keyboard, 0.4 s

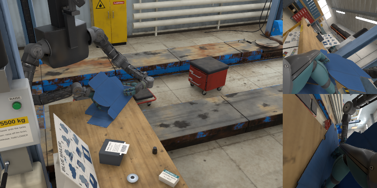R -258 1047 1633, 64 70 -33, 48 -3 87, 92, tips 11 -5 124, 17 103 125, 4 100 125, -12 101 122. L -117 993 1780, -99 -3 -10, -9 -1 100, 96, tips 15 12 123, 21 -102 125, 4 -106 126, -10 -107 121. Base. Camera 1879, 0 51 86, 100 -1 0

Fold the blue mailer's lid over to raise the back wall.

R> x2 L> ring -2 0 0
